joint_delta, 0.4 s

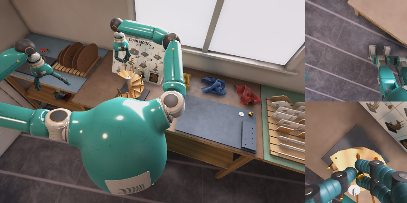R joints 112 42 -78 81 107 -93 138, 498 -51 281, 0 1 -100, 25 -97 -1, 0, tips 0 -7 145, 12 6 145, -12 6 145. L joints 90 100 -51 123 -62 102 -40, 322 331 326, 0 0 -100, 0 -100 0, 126, tips 0 75 145, 12 -74 147, -12 -74 147. Torso joints 476. Base. Camera -344 -70 992, 56 -11 -82, -20 -98 0

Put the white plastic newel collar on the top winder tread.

R490510499512494506499500t500500500i500500500m500500500 L500500500500500500499500 B500500500
